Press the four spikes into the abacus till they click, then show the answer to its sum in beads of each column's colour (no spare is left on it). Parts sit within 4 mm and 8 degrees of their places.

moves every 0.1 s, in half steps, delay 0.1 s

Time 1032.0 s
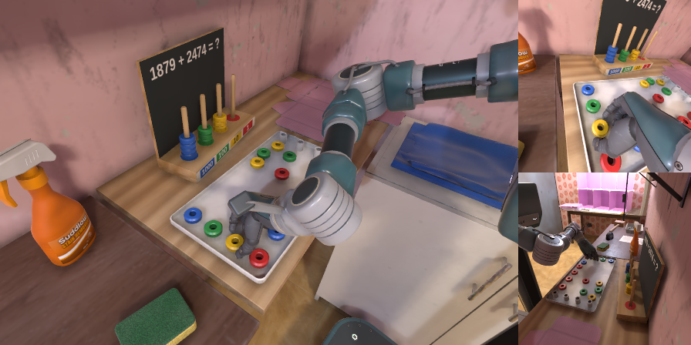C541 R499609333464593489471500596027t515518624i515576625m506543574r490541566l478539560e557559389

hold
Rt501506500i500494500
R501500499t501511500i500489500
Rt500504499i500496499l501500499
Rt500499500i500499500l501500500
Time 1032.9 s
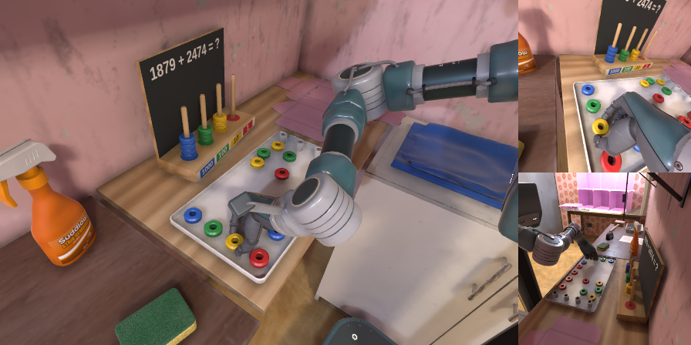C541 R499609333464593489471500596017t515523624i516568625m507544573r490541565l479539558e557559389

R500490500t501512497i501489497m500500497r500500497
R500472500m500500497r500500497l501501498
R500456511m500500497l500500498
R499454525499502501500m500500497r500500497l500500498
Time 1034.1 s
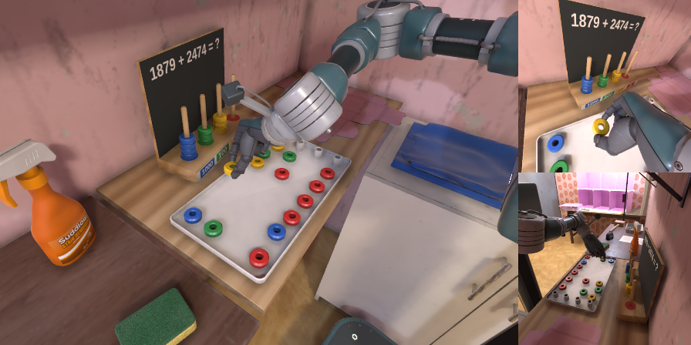C541 R495589366462592490482503598017t515524624i515568625m507545563r490542556l478542551e566534410

R492460597500512500500
R493460596500514500500
R495458595503516500500
R495458595503518500500
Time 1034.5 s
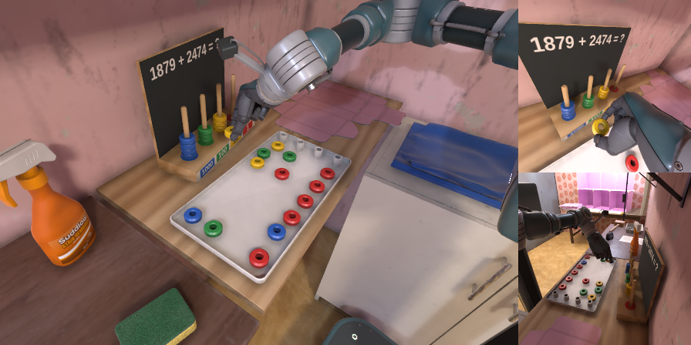C541 R493581387462592494491503600017t515524624i515568625m507545563r490542556l478542551e576528418

R492458594503518500500
R492460594503518497500
R488462593503518497500
R483466588503518500500
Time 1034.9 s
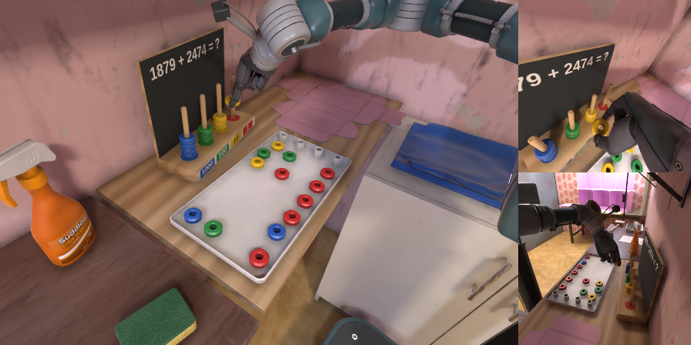C541 R492572407462593500504502600017t515524624i515568625m507545563r490542556l478542551e581523421

R483474576503516500500
R486482556503512500500
R490490531501506499500
hold
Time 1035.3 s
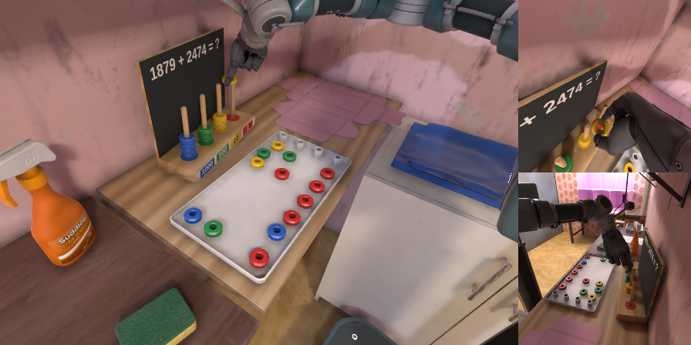C541 R488568422463593505514500599017t515524624i515568625m507545563r490542556l478542551e582521422

R500498500
hold
hold
hold
hold
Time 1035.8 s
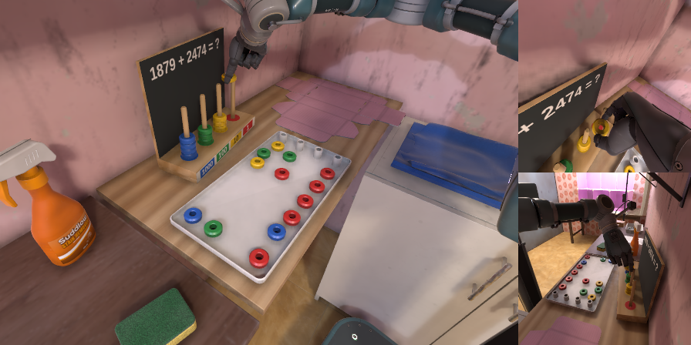C541 R488568423463593505514500599017t515524624i515568625m507545563r490542556l478542551e582520421

hold
hold
hold
R499498496
R497498494
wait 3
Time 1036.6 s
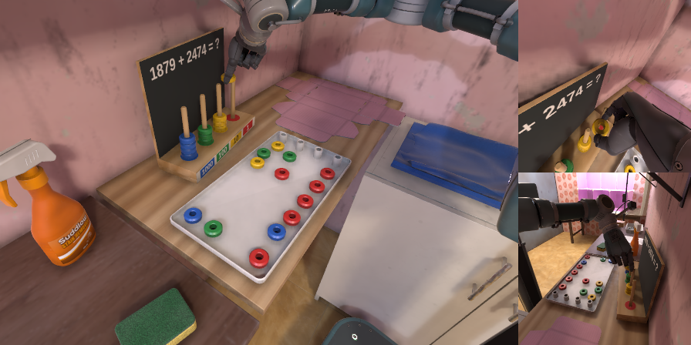C541 R488567423463593505514500599017t515524624i515568625m507545563r490542556l478542551e581520421

hold
R497500497
R493500495
R490500493
R490500493
R492500494
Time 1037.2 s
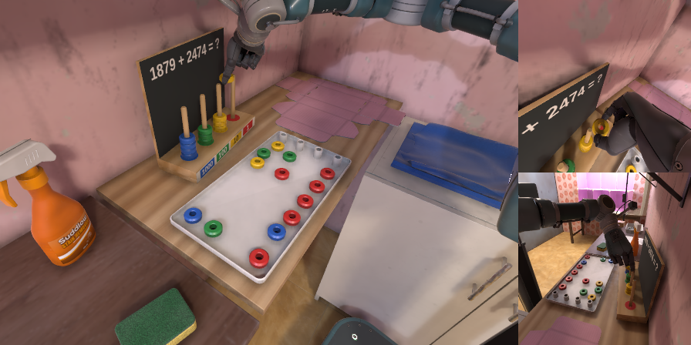C541 R487568422463593505514500599017t515524624i515568625m507545563r490542556l478542551e580520421

R490500495
R490500495
R489500494
R492500494
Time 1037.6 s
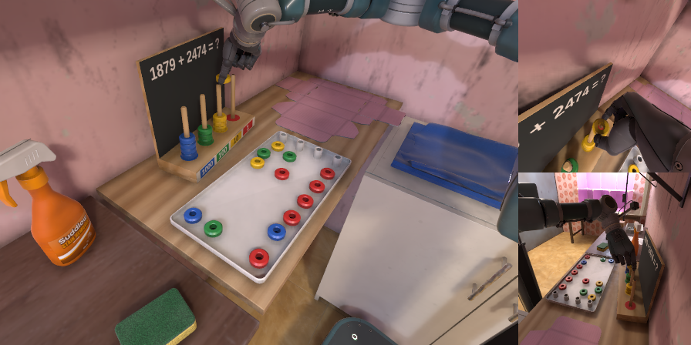C541 R485568422463593505514500599017t515524624i515568625m507545563r490542556l478542551e579520420

R492500494
R492500494
R490500495
R493502495
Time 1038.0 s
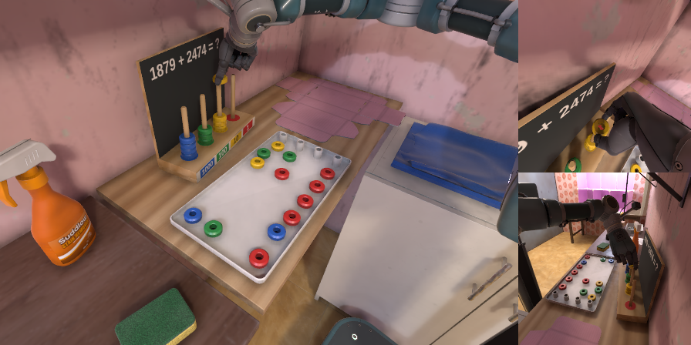C541 R483568421463593505514500599017t515524624i515568625m507545563r490542556l478542551e577521419

R497506497
R500510497
R502510496t499513497r500501500
R502510496
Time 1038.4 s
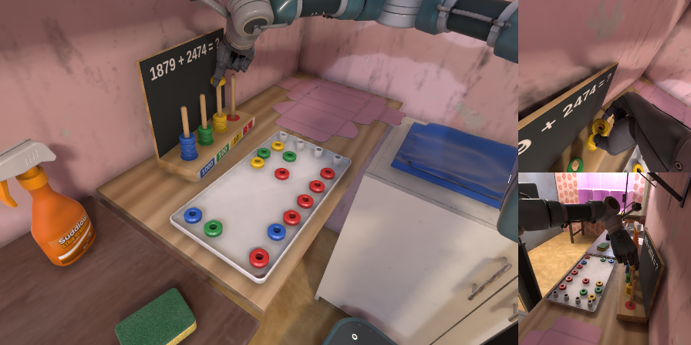C541 R482569421463593505514500599017t515524624i515568625m507545563r490542556l478542551e576521418

R500508497
hold
R500500497
hold
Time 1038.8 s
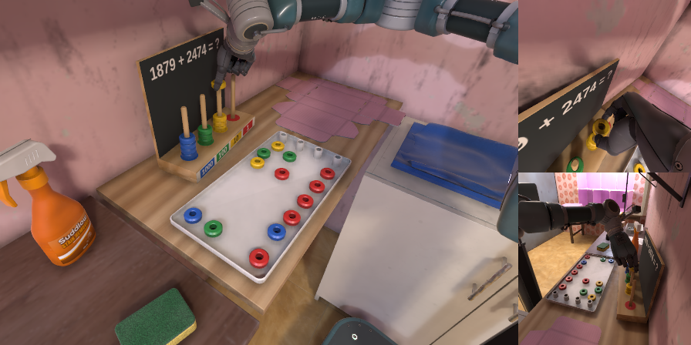C541 R482571421463593505514500599017t514524624i515568625m507545563r490543556l478542551e576522418

hold
R500516497
R500536497
R499554499t502512497
R499560499
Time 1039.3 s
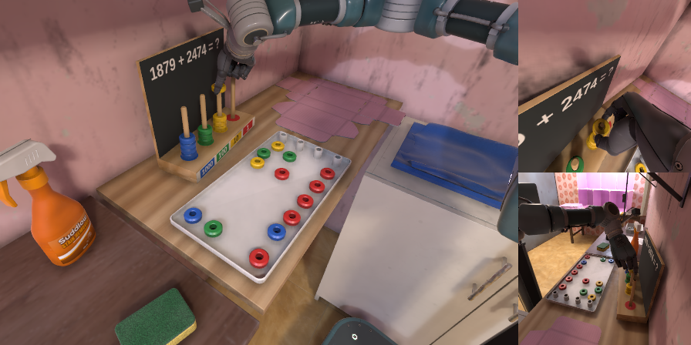C541 R482575421463593505514500599017t514524624i515568625m507545563r490543556l478542551e576524418

R500558497
R502552496
R500540497
R501530499
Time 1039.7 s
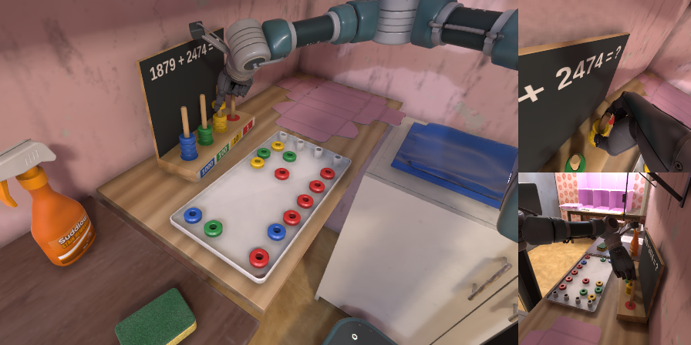C541 R481586421463593505514500599017t515524624i515568625m507545563r490543556l478542551e575530417

R500514497
hold
hold
hold
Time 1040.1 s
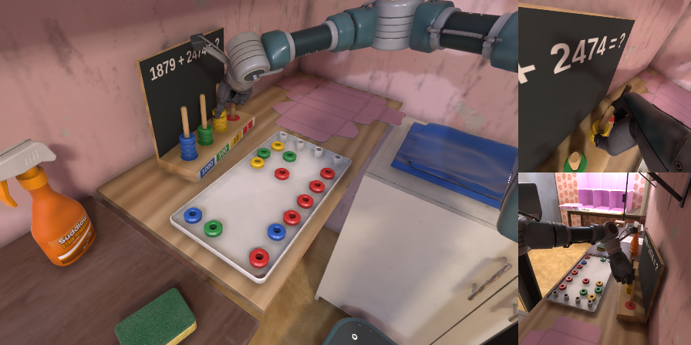C541 R482590421463593505514500599017t515524624i515568625m507545563r490543556l478542551e575532417

Rt500506499i501494499
Rt500499500i500499500
Ri500501500
Rt500499500i500502500
Rt500499500i500502500
Rt500497500i500503500
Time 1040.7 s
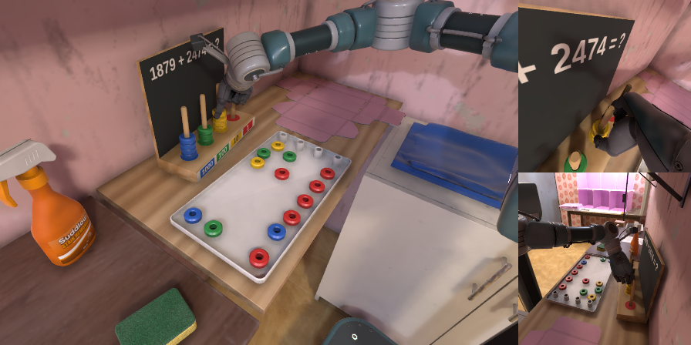C541 R481590421463593505514500599020t515522624i515570625m507545563r490543556l478542551e575532417

Rt500495500i500505500m500499504r500500503l500499503
Rm500500506r500499504
Ri500503500m500500506r500498507l501498506
Rm500500506
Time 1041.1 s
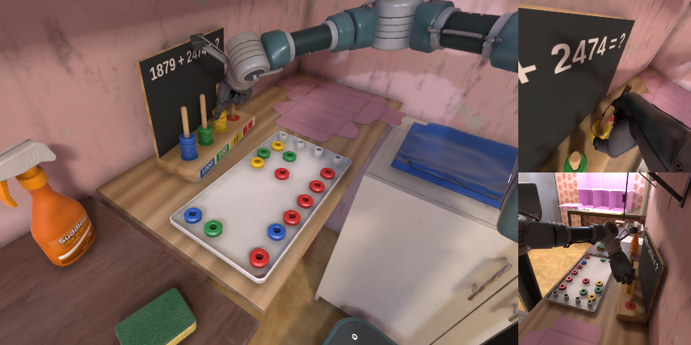C541 R481590421463593505514500599026t514518624i515575625m507544566r490542558l478541553e575532417

R510492496m499499505r500500504l500500503
R529480493r500500502l500500502
R544476492500500497500m500500502r500500502l500500502
R553484490500496492500
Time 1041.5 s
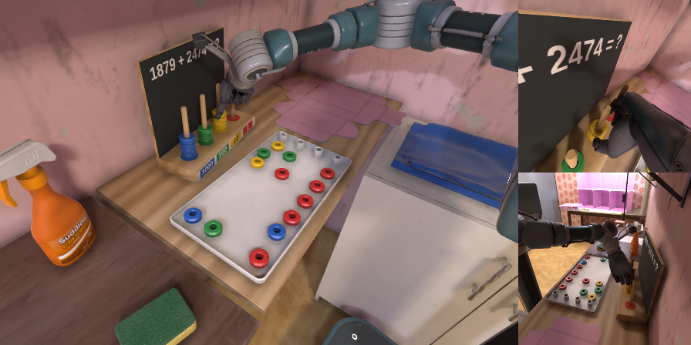C541 R484589421463593505514500599027t514517624i515576625m506543573r490541564l478540558e577531418

R559502484498492483500
R567520479497488476500r500499501
R576532476497484470500
R580538475499482466500
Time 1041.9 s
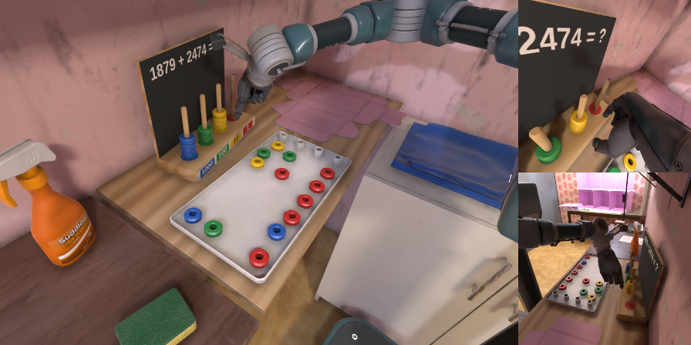C541 R496589418472596502509500600027t514517624i515576625m507544574r490541565l478539559e584529422

R580540475499484466500
R576538476500484467500
R567534479501486472500
R549526482502490479500
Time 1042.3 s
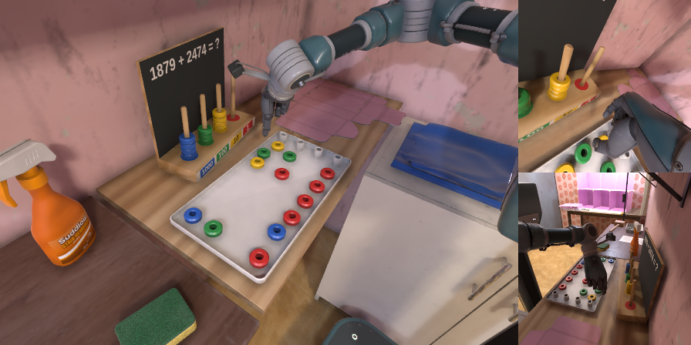C541 R513597414495600500497500600027t514517624i515576625m507544574r490540566l478539559e589529425

R530516489501494486500
R513506493
hold
hold
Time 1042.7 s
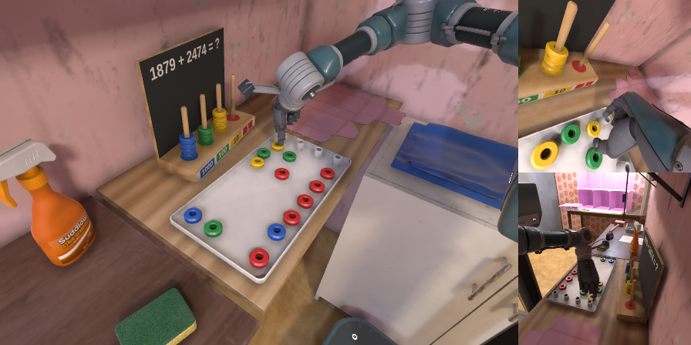C541 R521601412505600501492500600027t514517624i515576625m507544574r490540566l478539559e590530425

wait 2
R500516500501494501500
R500532503501490501500
R501540501500492500500
R500532500500496500500
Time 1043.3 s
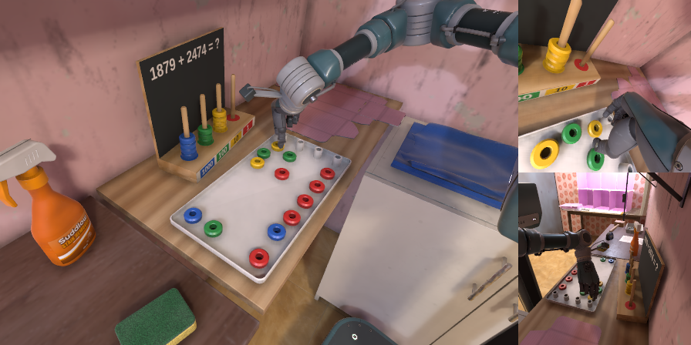C541 R521604412505600501488500599027t514517624i515576625m507544574r490540566l478539559e591531425

R499520496
hold
hold
hold
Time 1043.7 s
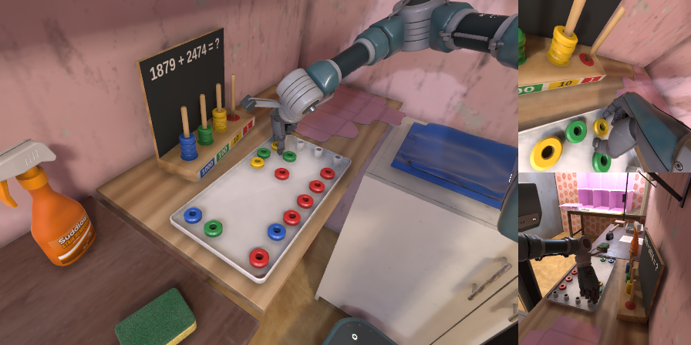C541 R521609412505600501487500599027t514517624i515576625m507544574r490540566l478539559e591533425

Rt500506500i500494500
Rt500511500i500489500
Rt501504500i501497500
Rt501508499i501493499m500500498r500501498l501500498
Rt501511498i501489497m500500497r500500497
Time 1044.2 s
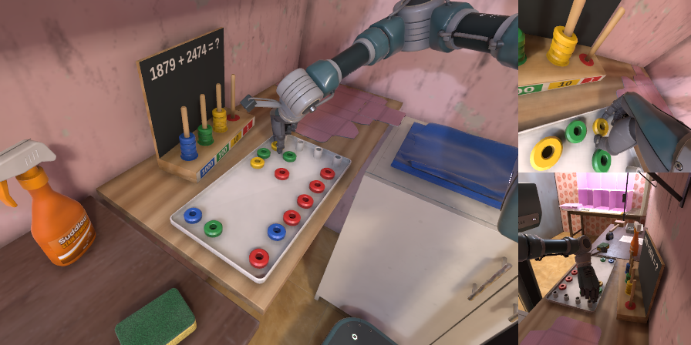C541 R521609412505600501487500599019t515523624i515570626m507544574r490540566l478539559e591533425

Ri501489497m500500497l501501497
R501490499t500511497i501488497m500500497r500500497
R500472497m500500497r500500497l501500498
R493454501500502500500m500500497r500500497l500500498
